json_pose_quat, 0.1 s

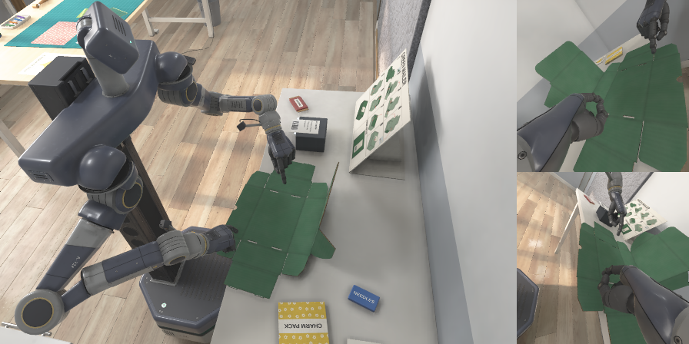R 295 -162 34, 7 9 -99, 55 83 12, 0, tips 33 78 94, 29 110 122, 5 40 63, -10 37 59, -22 37 55. L 417 153 58, 12 -18 -98, -55 81 -22, 0, tips 33 -78 95, 29 -110 121, 6 -40 64, -10 -37 59, -22 -37 55. Base. Camera 592 -654 973, -20 64 -74, 97 21 -8
{"right": {"position": [0.295, -0.162, 0.034], "rotation": [0.022, 0.290, 0.955, 0.056], "gripper": 0.000, "thumb": [0.033, 0.078, 0.094], "index": [0.029, 0.110, 0.122], "middle": [0.005, 0.040, 0.063], "ring": [-0.010, 0.037, 0.059], "little": [-0.022, 0.037, 0.055]}, "left": {"position": [0.417, 0.153, 0.058], "rotation": [0.029, -0.294, 0.950, -0.105], "gripper": 0.000, "thumb": [0.033, -0.078, 0.095], "index": [0.029, -0.110, 0.121], "middle": [0.006, -0.040, 0.064], "ring": [-0.010, -0.037, 0.059], "little": [-0.022, -0.037, 0.055]}, "base": [0.000, 0.000, 0.000]}

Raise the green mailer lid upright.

{"right": {"position": [0.253, -0.180, 0.034], "rotation": [0.013, 0.253, 0.966, 0.051], "little": [-0.021, 0.037, 0.055]}, "left": {"position": [0.438, 0.184, 0.072], "rotation": [0.030, -0.238, 0.962, -0.127], "thumb": [0.033, -0.077, 0.095], "index": [0.028, -0.110, 0.121], "little": [-0.022, -0.038, 0.055]}}
